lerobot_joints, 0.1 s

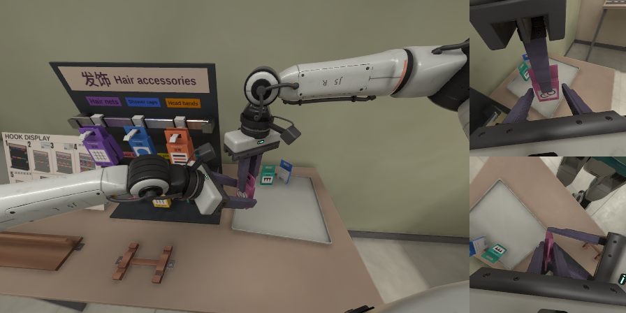R joints 119 40 -111 107 -66 79 48, 425 -149 244, -2 8 -100, -23 97 9, 19. L joints 87 24 -93 110 -106 38 15, 422 -139 217, 17 -74 -65, -98 -22 0, 74. Torso joints 356. Base. Head -18 38. Camera 152 -27 578, 75 -24 -62, -31 -95 0
{"right_j1.pos": 119.1, "right_j2.pos": 39.6, "right_j3.pos": -111.3, "right_j4.pos": 106.9, "right_j5.pos": -65.9, "right_j6.pos": 78.5, "right_j7.pos": 47.9, "right_grip.pos": 15, "left_j1.pos": 86.5, "left_j2.pos": 24.2, "left_j3.pos": -92.9, "left_j4.pos": 110.4, "left_j5.pos": -105.6, "left_j6.pos": 38.4, "left_j7.pos": 14.9, "left_grip.pos": 58, "t1.pos": 356.0, "forward.pos": 0.0, "left.pos": 0.0, "turn_left.pos": 0.0, "pan.pos": -18.0, "tilt.pos": 38.0}

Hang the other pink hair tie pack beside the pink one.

{"right_j1.pos": 119.1, "right_j2.pos": 39.6, "right_j3.pos": -111.3, "right_j4.pos": 106.9, "right_j5.pos": -65.9, "right_j6.pos": 78.5, "right_j7.pos": 47.9, "right_grip.pos": 11, "left_j1.pos": 86.5, "left_j2.pos": 24.3, "left_j3.pos": -92.8, "left_j4.pos": 110.5, "left_j5.pos": -105.7, "left_j6.pos": 38.3, "left_j7.pos": 15.0, "left_grip.pos": 41, "t1.pos": 356.0, "forward.pos": 0.0, "left.pos": 0.0, "turn_left.pos": 0.0, "pan.pos": -18.0, "tilt.pos": 38.0}
